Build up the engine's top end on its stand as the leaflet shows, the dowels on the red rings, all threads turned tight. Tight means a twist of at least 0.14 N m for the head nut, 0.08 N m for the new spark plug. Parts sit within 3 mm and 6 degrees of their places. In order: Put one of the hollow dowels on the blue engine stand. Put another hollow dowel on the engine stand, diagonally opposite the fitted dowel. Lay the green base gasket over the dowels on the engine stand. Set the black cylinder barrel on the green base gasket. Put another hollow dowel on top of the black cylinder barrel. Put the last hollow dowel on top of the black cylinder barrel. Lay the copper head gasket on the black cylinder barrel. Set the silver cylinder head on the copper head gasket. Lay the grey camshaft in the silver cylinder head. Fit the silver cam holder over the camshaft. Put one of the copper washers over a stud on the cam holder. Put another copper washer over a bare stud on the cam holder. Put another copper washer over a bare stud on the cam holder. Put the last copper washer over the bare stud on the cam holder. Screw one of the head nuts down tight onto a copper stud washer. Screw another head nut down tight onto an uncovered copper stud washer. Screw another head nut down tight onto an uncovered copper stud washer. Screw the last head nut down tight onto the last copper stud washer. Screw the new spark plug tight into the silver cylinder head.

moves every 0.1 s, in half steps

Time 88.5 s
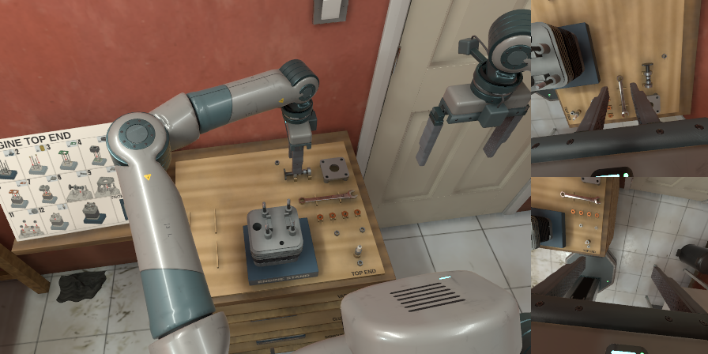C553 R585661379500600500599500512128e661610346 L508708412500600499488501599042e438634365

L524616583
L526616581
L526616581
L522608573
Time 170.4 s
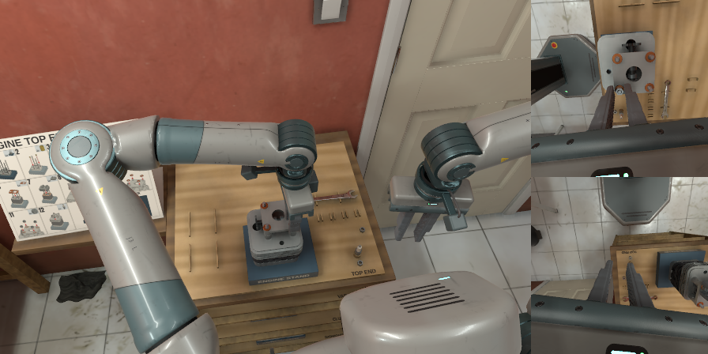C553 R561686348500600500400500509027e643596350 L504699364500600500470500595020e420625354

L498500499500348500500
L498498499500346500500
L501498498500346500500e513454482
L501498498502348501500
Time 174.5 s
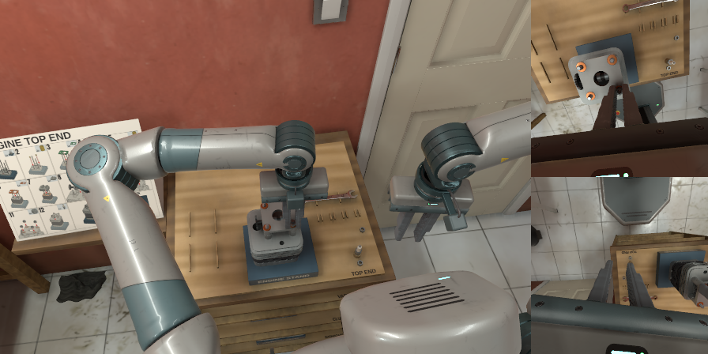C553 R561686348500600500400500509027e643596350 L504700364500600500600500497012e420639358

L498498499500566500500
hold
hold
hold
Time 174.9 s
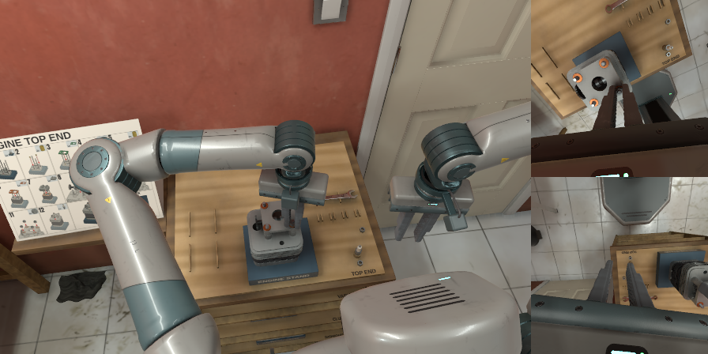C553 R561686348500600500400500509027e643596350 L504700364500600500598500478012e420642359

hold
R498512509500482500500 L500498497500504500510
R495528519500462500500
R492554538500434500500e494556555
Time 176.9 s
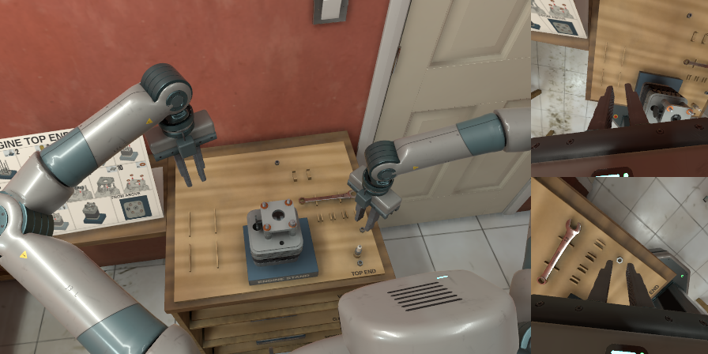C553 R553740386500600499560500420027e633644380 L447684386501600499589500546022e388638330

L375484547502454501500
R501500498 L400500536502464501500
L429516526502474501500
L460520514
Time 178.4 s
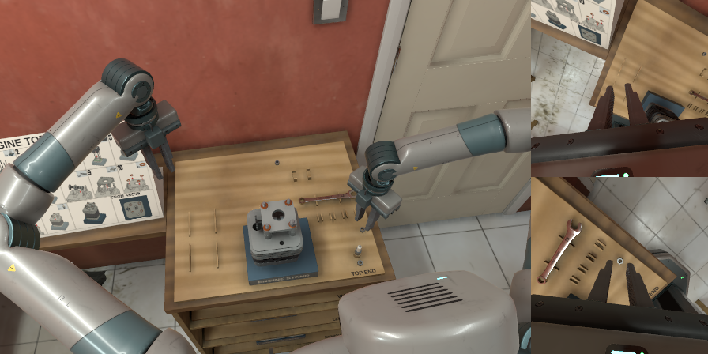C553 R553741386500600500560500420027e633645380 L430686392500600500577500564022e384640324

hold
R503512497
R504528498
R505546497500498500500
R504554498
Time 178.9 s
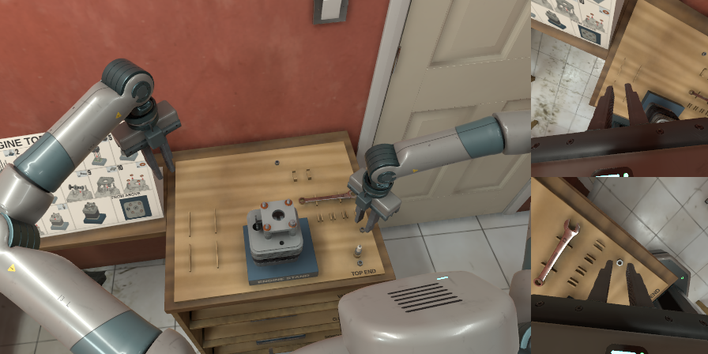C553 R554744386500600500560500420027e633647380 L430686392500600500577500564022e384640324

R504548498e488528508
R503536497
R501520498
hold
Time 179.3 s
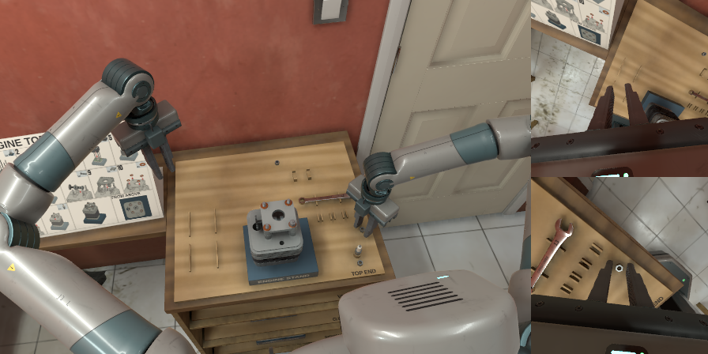C553 R554750386500600500561500421027e632650381 L430686392500600500577500564022e384639324

hold
R501500498500500500473
hold
hold
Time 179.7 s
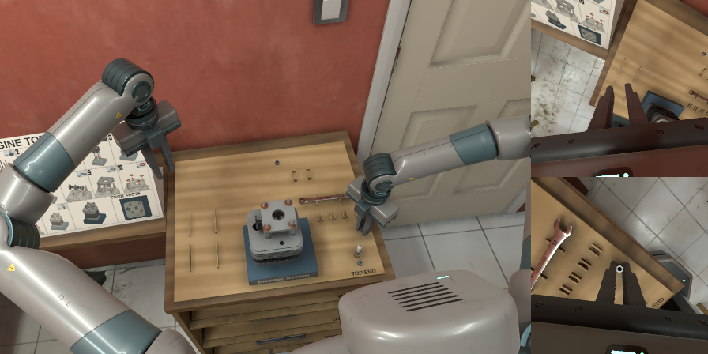C553 R554751386500600500561500421012e632651381 L430686392500600500577500564022e384639324

hold
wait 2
R498476499500498500500
R493452496500492500500
R474418494500474500500
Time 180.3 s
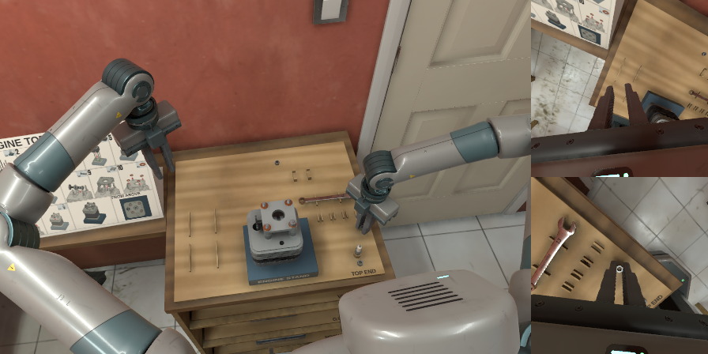C553 R554749386500600500562500421012e632649381 L430686392500600500577500564022e384639324

R454396490500456500500
R437380489500440500500
R427374488500432500500e439422504
R422372487500428500500e435424503
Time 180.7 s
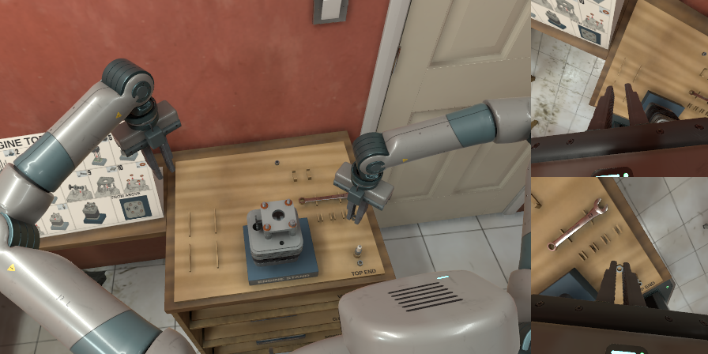C553 R546732385500600500580500440012e627639382 L430686392500600500577500564022e384639324

R421370486500426500500
R422370484500424500500
R419372485500422500500
R412380484500416500500
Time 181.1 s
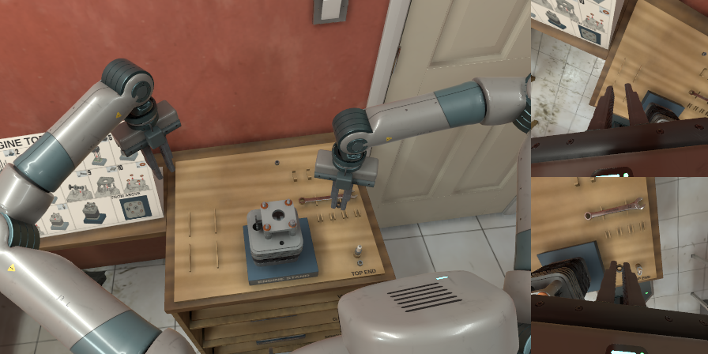C553 R531710383500600500598500482012e616628382 L430686392500600500577500564022e384640324

R405388483500410500500e412458502
R393404481500398500500e397470505
R382420479500390500500e387484507
R375446479500382500500e375502510
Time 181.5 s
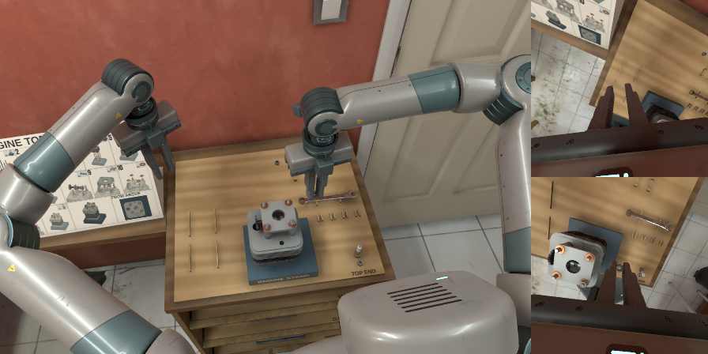C553 R517697381501600500596499527012e602623382 L430686392500600500577500564022e384640324

R372466479500378500500e372518510
R372484479500380503500e371528507
R379494480500386503500e380532504
R402506483500406503500
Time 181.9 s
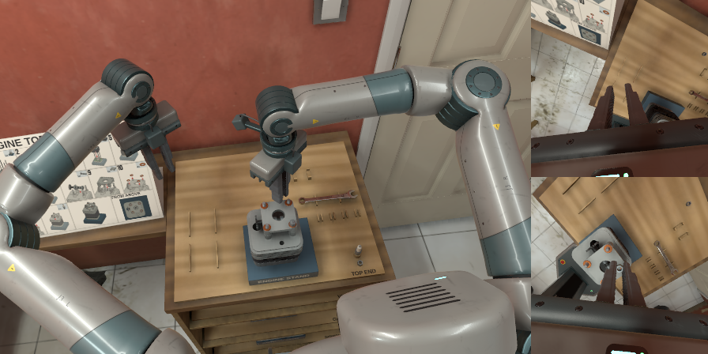C553 R495693377500600500556500583012e582625383 L430686392500600500577500564022e384640324

R429516485502430501500
R461516491502458501500
hold
hold
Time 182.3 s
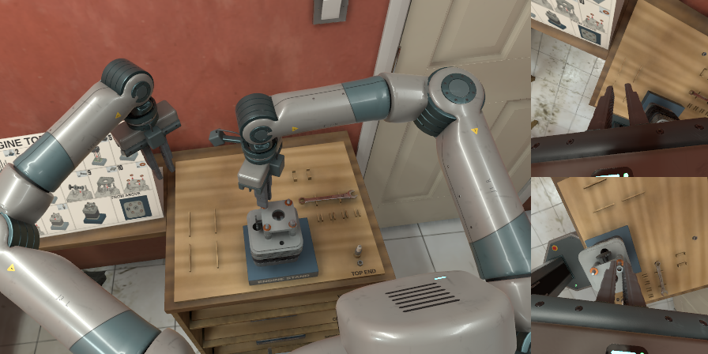C553 R488695376500600500535500594012e573629383 L430686392500600500577500564022e384640324

R500500497
hold
hold
R501502498
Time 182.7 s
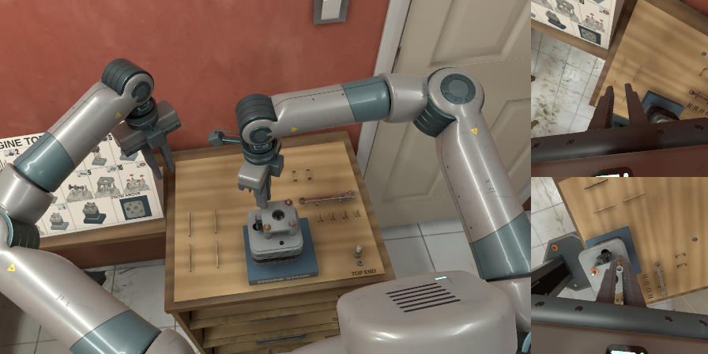C553 R488695376500600500534500594012e573629383 L430686392500600500577500564022e384640324

R500504500
R500510500
R500512500
R503514500
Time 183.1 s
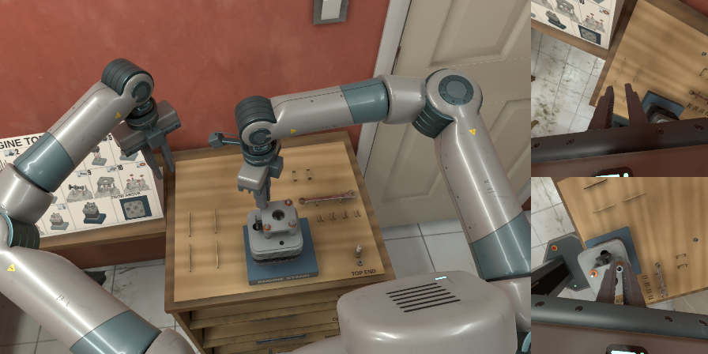C553 R488697376500600500534500594012e572630383 L430686392500600500577500564022e384640324

R503512500
R501512498
hold
hold
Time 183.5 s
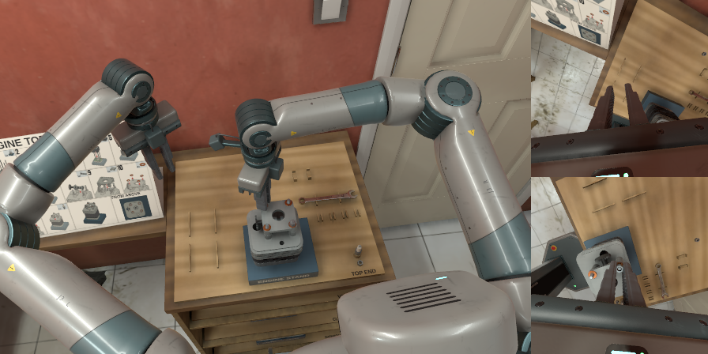C553 R488698376500600500534500594012e572631384 L430686392500600500577500564022e384640324

R501500498500546500500
R501500498500592500500
R501500498500630500500e501470490
R501500498500646500500
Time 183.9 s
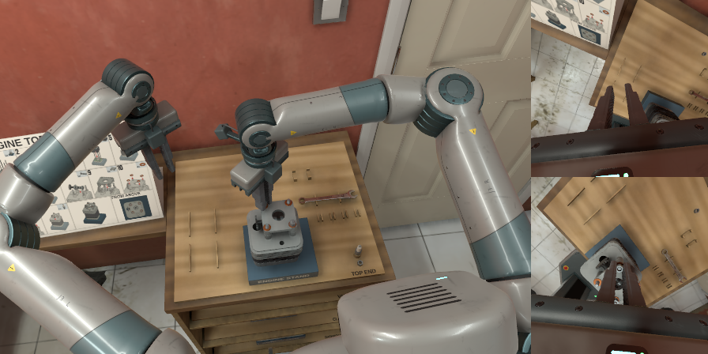C553 R488698376500600500571500570012e572629383 L430686392500600500577500564022e384640324

R501500498500652500500
R501500498500654500500e497460485
R503500497502654501500
R503500497502654501500
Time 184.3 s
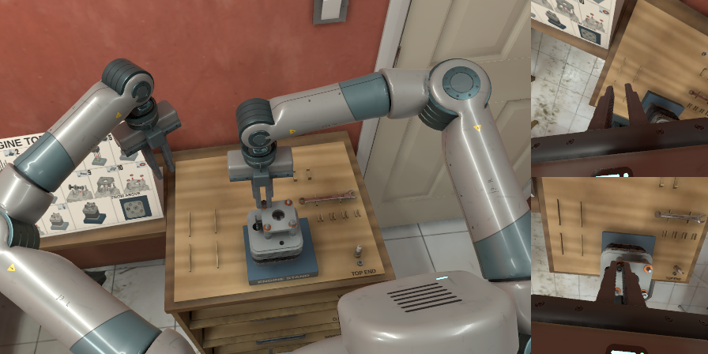C553 R488698376500600500600500507012e572622380 L430686392500600500577500564022e384640324

R503500497502654501500e492454478
R503500497500656500500
R503500497500656500500
R501500498500656500500e486450470
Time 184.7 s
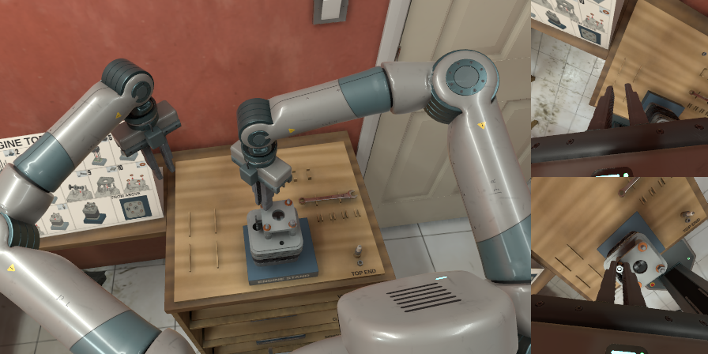C553 R488699376500600500565500424012e572615377 L430686392500600500577500564022e384640324

R501500498500654500500
R501500498500654500500
R501500498500654500500
R501500498500654500500e474446460
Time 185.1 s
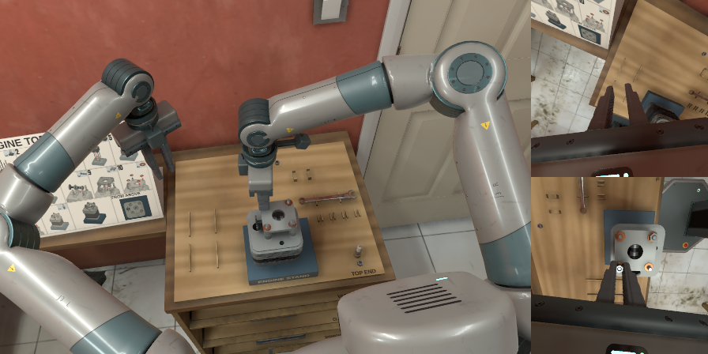C553 R488699376500600499490499401012e570607372 L430686392500600500577500564022e384640324

R501500498501654498500
R501500498501656498500
R501500498501656498500 L501498498
R501500498501656498500
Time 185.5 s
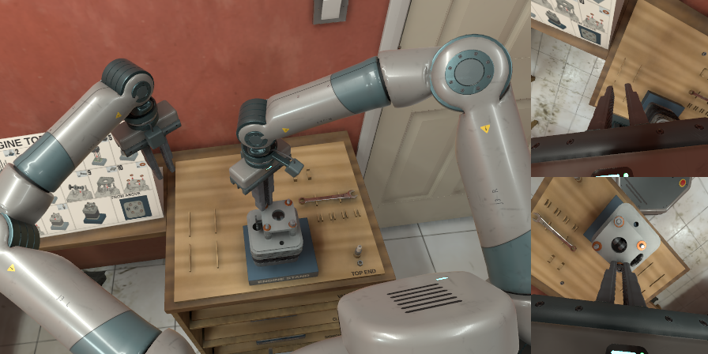C553 R488699376500600500420500440012e566598365 L430686392500600500577500564022e384640324

R501500498500654500500e456450440
R501500498500654500500
R501500498500654500500
R501500498501654498500
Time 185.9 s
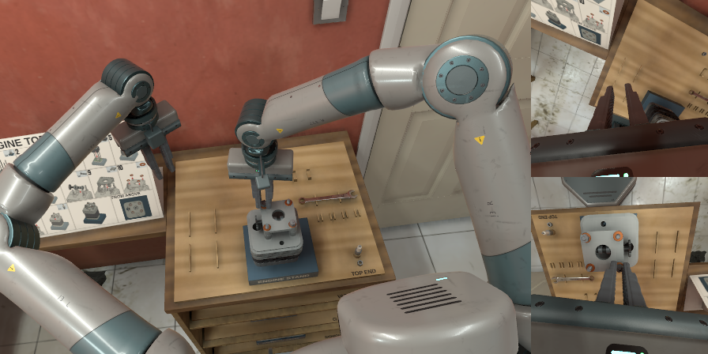C553 R488699376500600500401500517012e560589355 L430686392500600500577500564022e384640324

R501500498501650498500
R501500498500644500500
R501500498500610500500e461486462
R501500498500568500500
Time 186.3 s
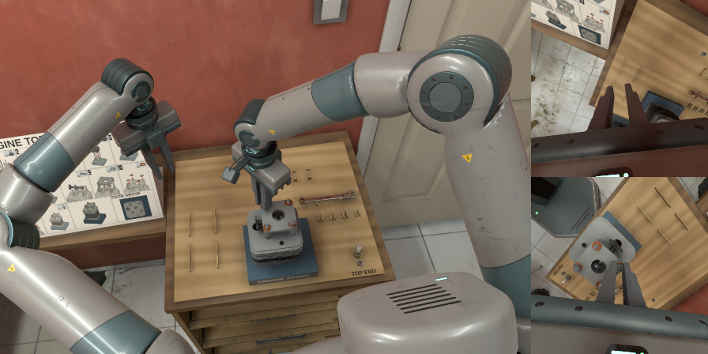C553 R488699376500600500436500577012e552584345 L430686392500600500577500564022e384640324

hold
hold
hold
hold
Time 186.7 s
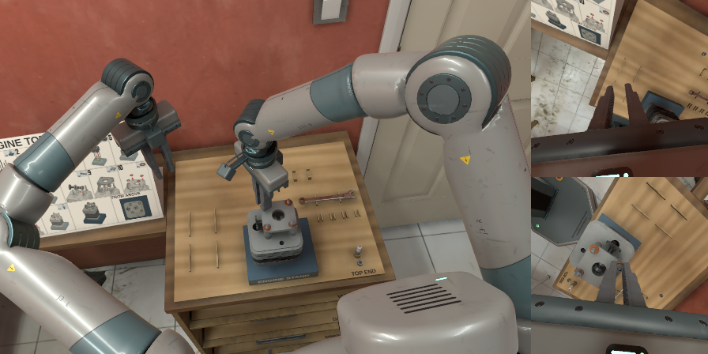C553 R488699376500600500443500582012e552584344 L430686392500600500577500564022e384640324

R501500498500498500510
R501500498500498500508
hold
hold
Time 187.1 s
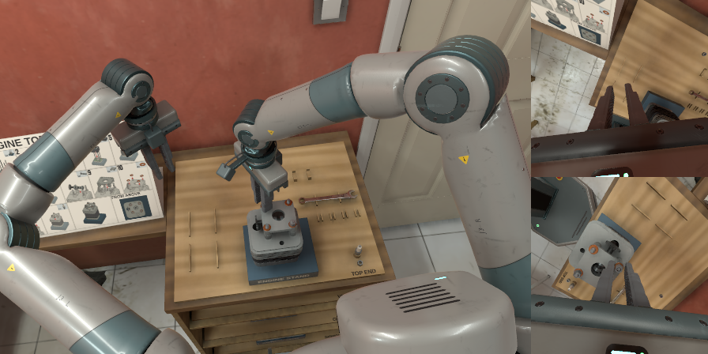C553 R487699376500600500443500582020e551584344 L430686392500600500577500564022e384640324

R503498497500496500500
R504498495500464500500e528526547
R503498497500424500500e554546582
R503498500500388500500
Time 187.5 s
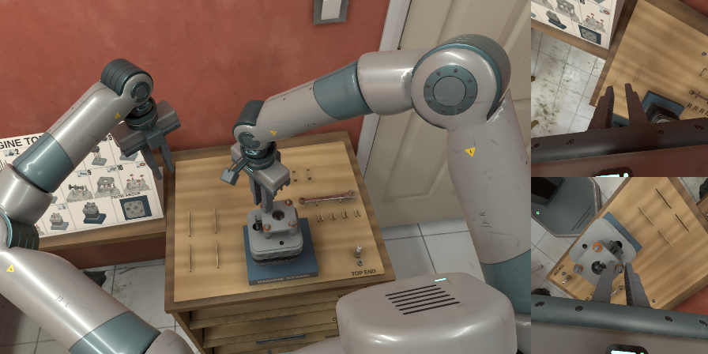C553 R487699376500600500427500568020e555586348 L430686392500600500577500564022e384640324

R503498503500370500500
R502498501502362501500
R501498498502358501500
R501496498502358501500
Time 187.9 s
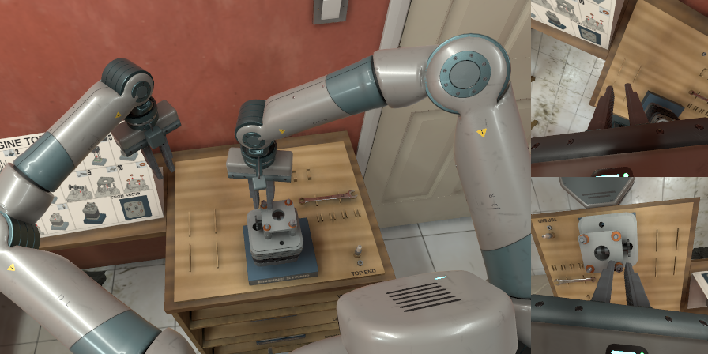C553 R487699376500600500400500502020e563594360 L430686392500600500577500564022e384640324

R504498498500356500500
R503498500500356500500
R503498500500356500500
R501498498500358500500e518558544
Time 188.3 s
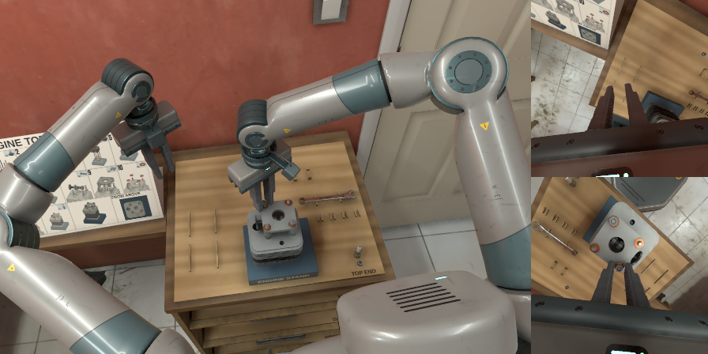C553 R488699376500600500427500432020e568602369 L430686392500600500577500564022e384640324

R503498497500358500500
R503498497500358500500
R504498498500356500500
R503498500500356500500e510554532
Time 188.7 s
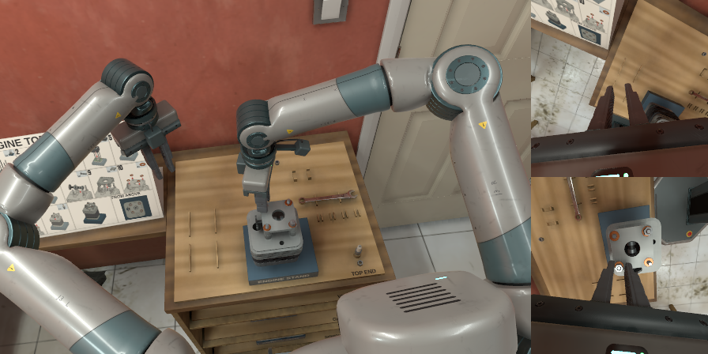C553 R488699376500600500493500400020e570610374 L430686392500600500577500564022e384640324

R503498500500356500500
R501498498500356500500
R503498497500356500500
R503500497500356500500e503548521
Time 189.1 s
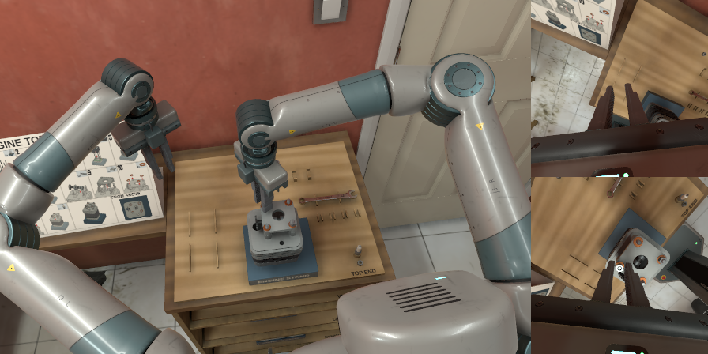C553 R488699376500600500564500423020e572618379 L430686392500600500577500564022e384639324

R504500498500356500500
R501498498500356500500
R501498498500360500500
R501498498500392500500
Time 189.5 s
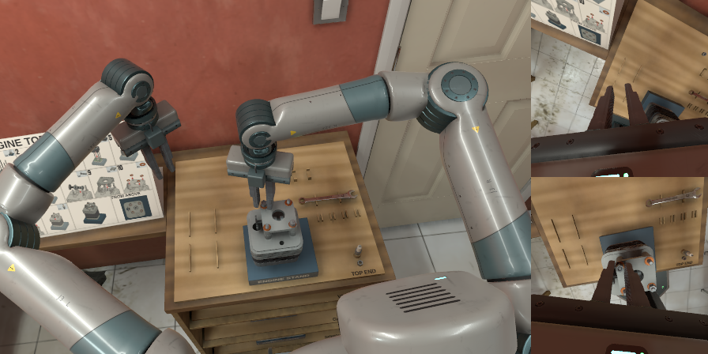C553 R487699376500600500599500488020e573625381 L430686392500600500577500564022e384640324

R503498500500432500500
hold
R504498498500488500480
R503498497
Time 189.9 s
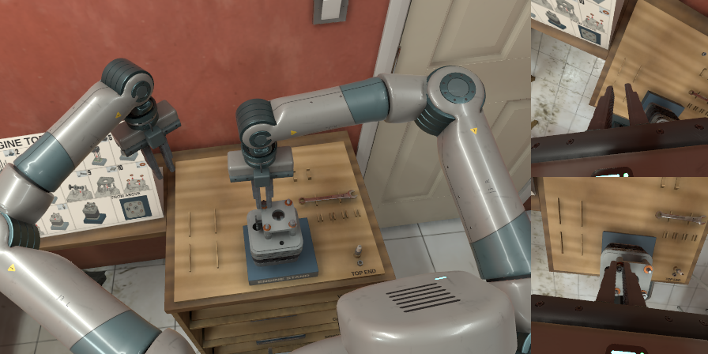C553 R488699376500600500600500509012e573628382 L430686392500600500577500564022e384640324

hold
hold
R503498497500504500500
R503498497500538500500e497486495
R503498497500580500500
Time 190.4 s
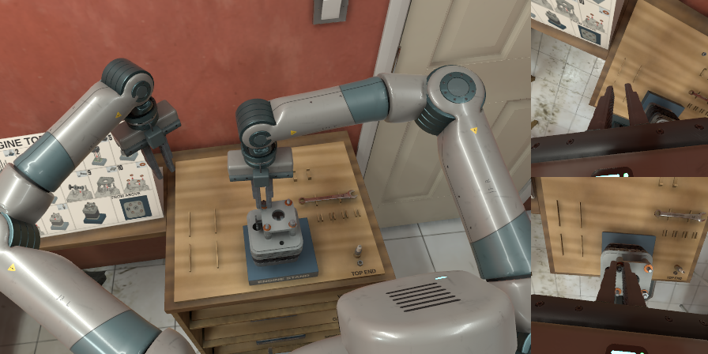C553 R488699376500600500600500500012e573627382 L430686392500600500577500564022e384640324

R503498497500620500500
R501498498500640500500
R501498498500648500500e493458481
R501498498500652500500
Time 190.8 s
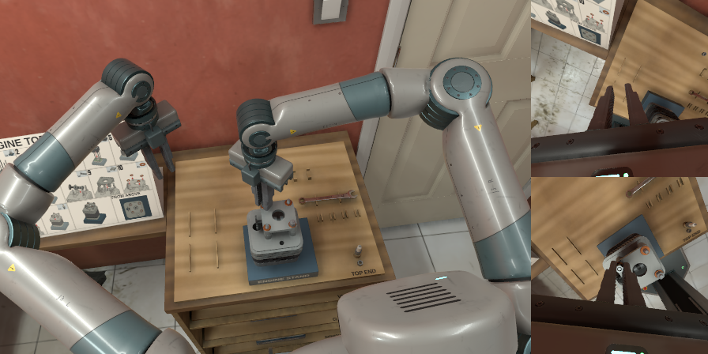C553 R488699376500600500576500435012e572622380 L430686392500600500577500564022e384640324

R501498498500652500500
R501498498500654500500
R501498498500654500500e486450473
R501498498500654500500
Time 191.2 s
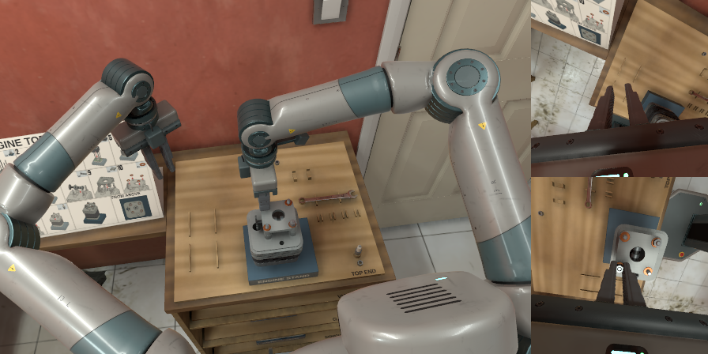C553 R488699376500600500504500400012e571614376 L430686392500600500577500564022e384640324

R501498498500654500500
R501498498500654500500
R501498498500654500500e475448461
R501498498500652500500
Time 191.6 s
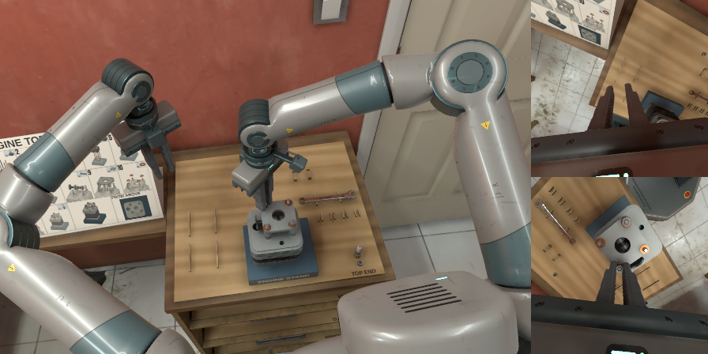C553 R488699376500600500430499428012e569605371 L430686392500600500577500564022e384640324

R501498498501652498500
R501498498501652498500
R501498498500654500500
R501498498500654500500e458448444
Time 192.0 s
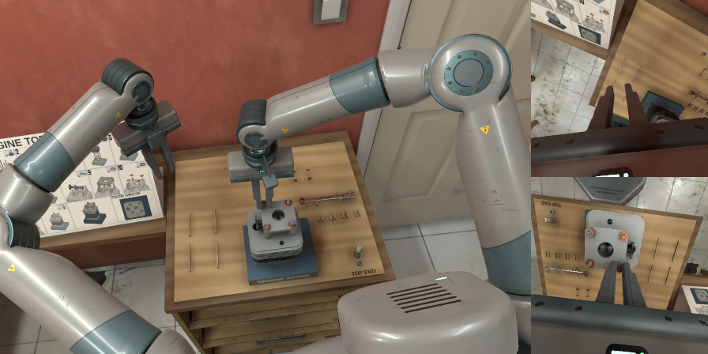C553 R488699376500600500400500501012e565597364 L430686392500600500577500564022e384640324

R501498498500654500500
R501498498500654500500
R501498498500652500500
R501498498500652500500
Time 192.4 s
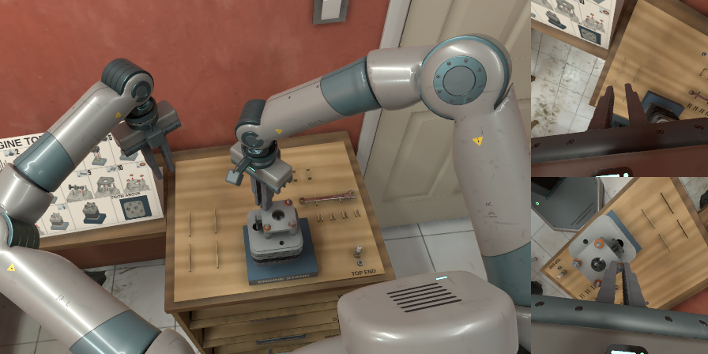C553 R488699376500600500432500573012e559589354 L430686392500600500577500564022e384639324

R501498498500650500500
R501498498500648500500e454480449
R501498498500618500500
R501498498500574500500
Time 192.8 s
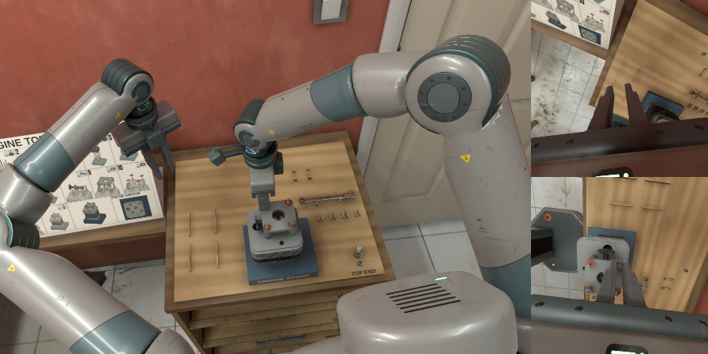C553 R488699376500600500498500600012e552584345 L430686392500600500577500564022e384640324

hold
hold
hold
hold
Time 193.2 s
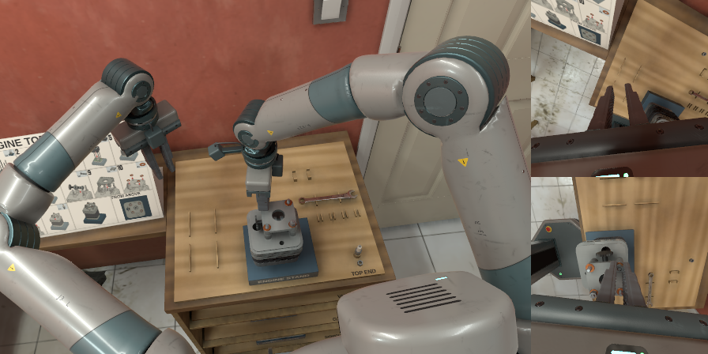C553 R488699376500600500508500600012e551583343 L430686392500600500577500564022e384640324

R501498498500500500510
R501498498500500500508
hold
R504498498
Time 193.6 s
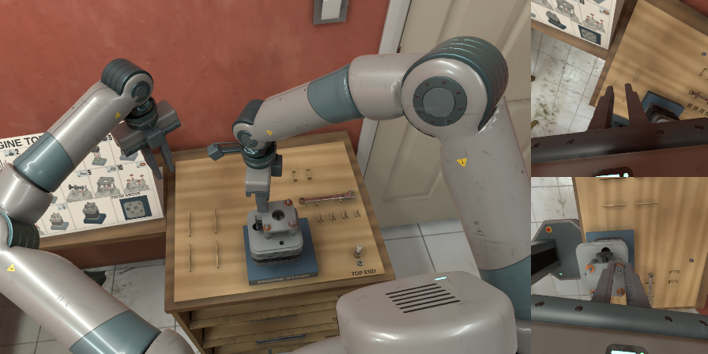C553 R487699376500600500508500600020e550583343 L430686392500600500577500564022e384640324

R504498498500498500500
R504498498500466500500
R504498498500424500500
R503498497500384500500e552542578
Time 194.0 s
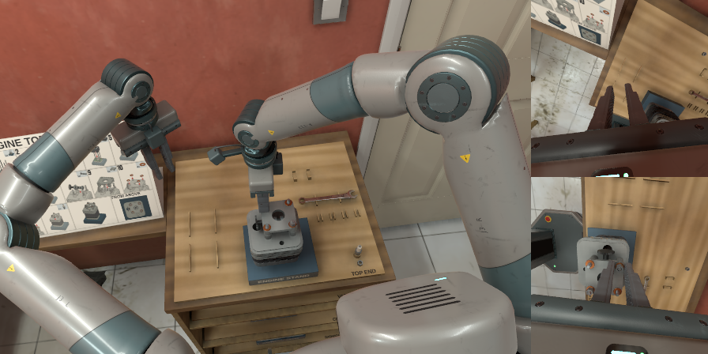C553 R488699376500600500487500599020e552584345 L430686392500600500577500564022e384640324

R501498498500362500500e564556595
R503498500500352500500
R503498503502350501500
R503498500502350501500
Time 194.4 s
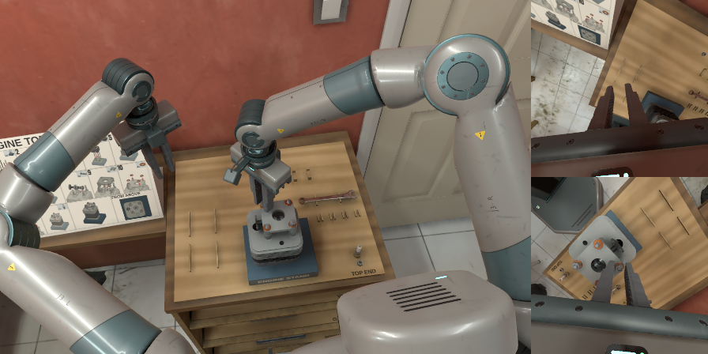C553 R488699376500600500421500562020e561592358 L430686392500600500577500564022e384639324

R501498498500350500500
R503498497500348500500
R501498498500348500500
R503498500499348502500
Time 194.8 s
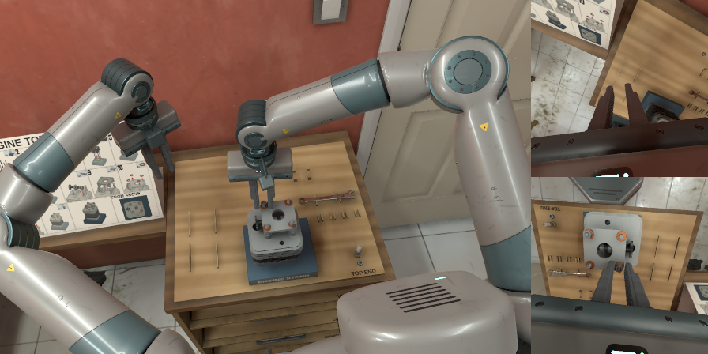C553 R488699376500600500401500486020e567601367 L430686392500600500577500564022e384639324

R501498498500348500500
R501498498500348500500e516558540
R501498498500348500500
R503500497500348500500
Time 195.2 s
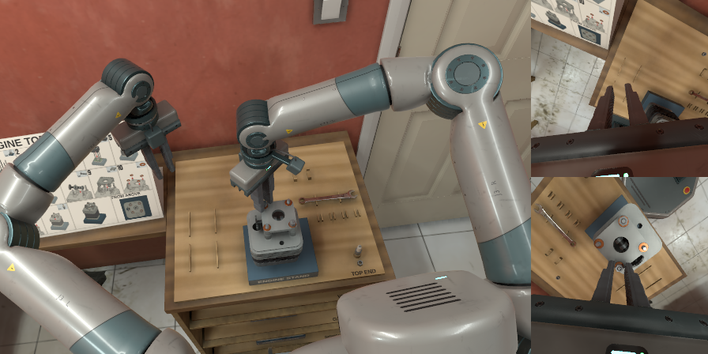C553 R488699376500600500442500419020e570609374 L430686392500600500577500564022e384639324

R503500497500350500500
R504498498500350500500e510554529
R503498500500348500500
R501498498500348500500
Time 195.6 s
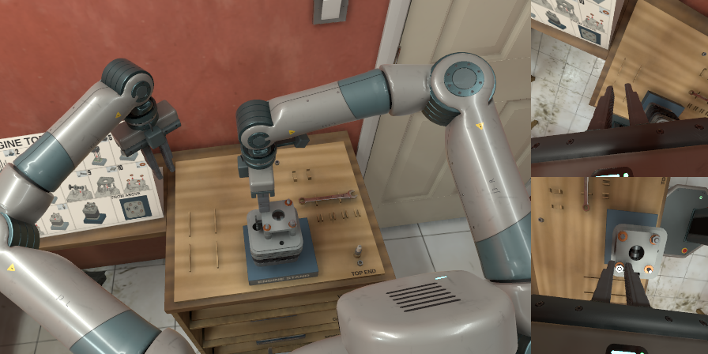C553 R488699376500600500507500400020e572617378 L430686392500600500577500564022e384640324

R501498498500348500500
R501498498500348500500e502548520
R504500498500348500500
R504498498500348500500
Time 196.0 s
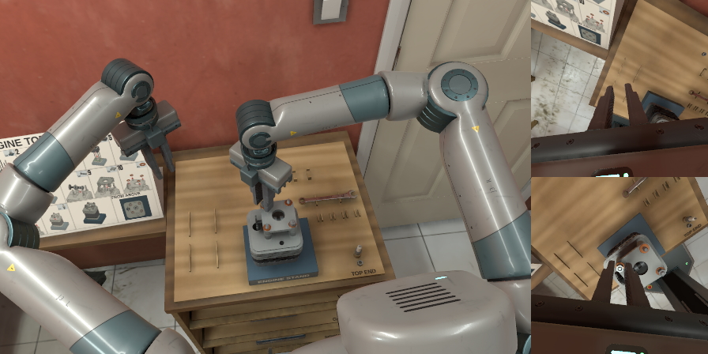C553 R488699376500600500583500444020e572625381 L430686392500600500577500564022e384640324

R503498497500348500500
R501498498500348500500e495538512
R501498498500350500500
R501498498500380500500
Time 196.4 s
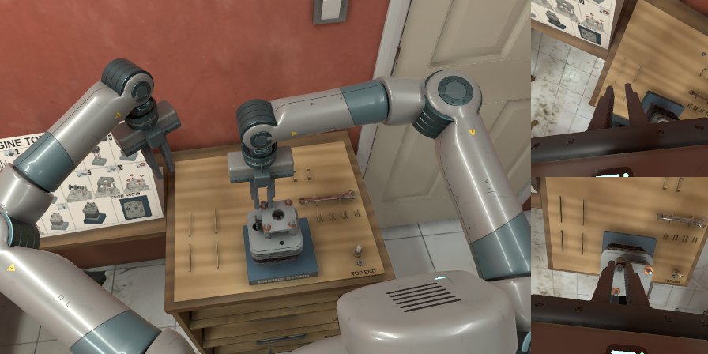C553 R488699376500600500599500511020e573631384 L430686392500600500577500564022e384640324

R503498497501424498500
hold
R503498497500486500480
hold
